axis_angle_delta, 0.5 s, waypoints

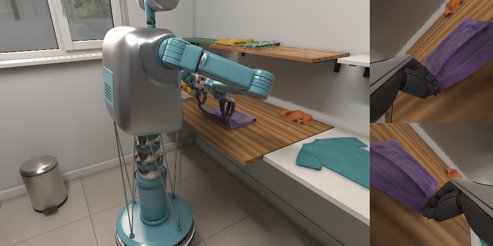R 399 -120 858, 1 0 -100, 100 2 1, 0, tips 16 37 125, 22 50 126, 5 50 125. L 397 114 858, 1 0 -100, -100 2 -1, 0, tips 16 -37 125, 22 -52 126, 7 -50 125. Base. Camera -333 -988 1328, 44 80 -41, 87 -49 -2

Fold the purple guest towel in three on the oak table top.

right position: 4.1 -0.1 2.7; rotation: -0.01 0.97 -0.23 3.8; thumb: 0.4 4.2 -2.3; index: -0.5 -2.7 -1.5; middle: 0.0 -1.3 -0.8
left position: 3.9 0.0 2.7; rotation: 0.01 0.96 0.30 4.1; thumb: 0.4 -4.1 -2.2; index: -0.3 2.7 -1.4; middle: -0.2 1.2 -0.7
